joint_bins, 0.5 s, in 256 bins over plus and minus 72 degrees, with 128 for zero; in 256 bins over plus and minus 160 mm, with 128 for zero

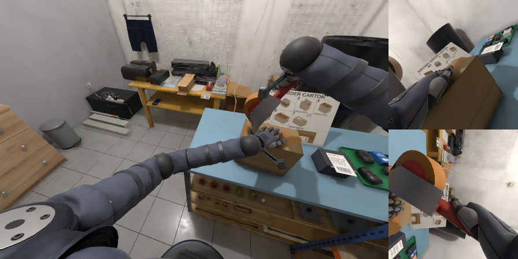R joints 98 28 -77 92 36 -101 9, 650 -208 1189, 26 -77 -59, 94 34 -3, 0, tips 64 97 78, 21 41 78, 5 42 75, -12 40 69, -28 42 66. L joints 52 1 -64 87 11 -59 42, 585 -176 926, 33 -22 -92, -77 51 -40, 28, tips 55 -104 74, 27 -140 101, 5 -153 102, -17 -145 98, -40 -123 85. Torso joints 679. Base. Head 17 43. Camera 129 25 1396, 70 22 -68, 30 -96 0

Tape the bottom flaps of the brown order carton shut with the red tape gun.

128 134 128 131 131 131 129 0 128 128 128 128 128 128 128 128 128 128 128 128 128 128 128 125 131 127 139 125 122 130 74 128 128 128 128 128 128 128 128 128 128 128 128 128 128 128 128 128 128 128 128 128
